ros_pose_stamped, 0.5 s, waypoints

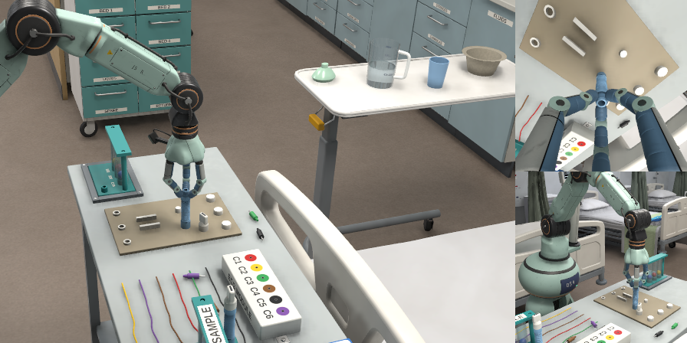R 518 -139 113, 0 -1 -100, 100 1 0, 14, tips 0 -14 148, 13 8 148, -13 8 148. Base. Camera -128 -1489 1018, 46 74 -49, 86 -51 5
pose: {position: {x: 0.5177, y: -0.1392, z: 0.1130}, orientation: {x: 0.704, y: 0.710, z: -0.001, w: 0.003}}
gripper: {position: 0.0141}
thumb: {thumb_x: 0.0000, thumb_y: -0.0141, thumb_z: 0.1478}
index: {index_x: 0.0134, index_y: 0.0079, index_z: 0.1476}
middle: {middle_x: -0.0134, middle_y: 0.0078, middle_z: 0.1476}
base: {forward: 0.0000, left: 0.0000, turn_left: 0.000}

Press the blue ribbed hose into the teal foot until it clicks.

pose: {position: {x: 0.5153, y: -0.1336, z: 0.1398}, orientation: {x: 0.704, y: 0.710, z: -0.001, w: 0.003}}
gripper: {position: 0.0000}
thumb: {thumb_x: 0.0000, thumb_y: -0.0025, thumb_z: 0.1415}
index: {index_x: 0.0005, index_y: 0.0004, index_z: 0.1408}
middle: {middle_x: 0.0004, middle_y: 0.0000, middle_z: 0.1395}
base: {forward: -0.0004, left: 0.0001, turn_left: 0.000}
